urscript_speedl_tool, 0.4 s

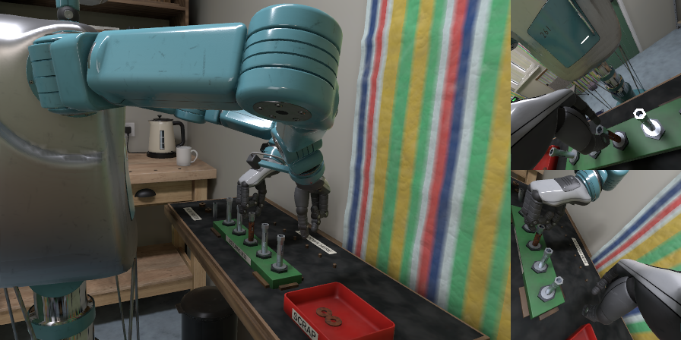R 121 276 738, 1 100 0, 57 0 82, 13, tips 15 27 125, 15 67 126, 7 43 74. L 2 305 914, 0 100 -1, 73 1 68, 13, tips 15 -27 125, 16 -66 126, 6 -43 74. Base. Camera 422, 1 21 98, 100 -4 0

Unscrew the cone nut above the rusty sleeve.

speedl(in_tool([0.000, 0.000, 0.000, 0.00, 0.00, 0.00]), a=5) # right
rq_move(219) # right
set_thumb([0.000, 0.000, 0.000]) # right
set_index([0.000, 0.000, 0.000]) # right
set_middle([0.000, 0.000, 0.000]) # right
speedl(in_tool([0.000, -0.001, -0.001, 0.00, 0.01, 0.02]), a=5) # left
rq_move(248) # left
set_thumb([0.000, -0.018, 0.000]) # left
set_index([0.000, 0.020, 0.000]) # left
set_middle([0.000, 0.000, 0.000]) # left
set_base([0.000, 0.000, 0.000])
